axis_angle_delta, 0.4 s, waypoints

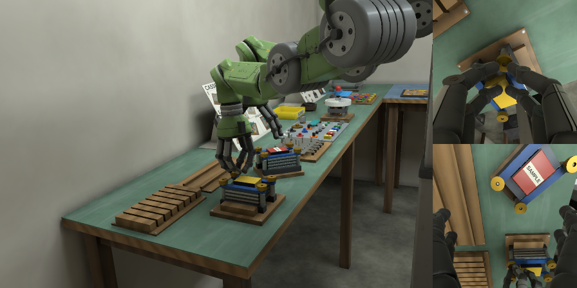R 416 -198 150, 0 0 -100, -100 0 0, 126, tips 18 -80 143, 18 80 143, -18 80 143, -18 -80 143. L 382 -13 101, -8 4 -100, -49 -87 0, 9, tips 18 10 147, 18 -15 147, -18 -10 146, -18 8 147. Base. Camera -89 858 464, 50 -82 -28, -86 -50 -7

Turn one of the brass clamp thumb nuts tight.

right position: 0.0 0.0 0.0; rotation: 0.05 -0.56 0.83 0.6; gripper: 12.5; thumb: 0.0 0.0 0.0; index: 0.0 0.0 0.0; middle: 0.0 -0.1 0.0; ring: 0.0 0.0 0.1
left position: 0.7 0.9 -0.8; rotation: 0.01 0.00 -1.00 35.4; gripper: 0.0; thumb: 0.0 -0.4 -0.3; index: 0.0 0.7 -0.4; middle: 0.0 0.9 -0.4; ring: 0.0 -1.0 -0.4
base: 0.0 0.0 0.0
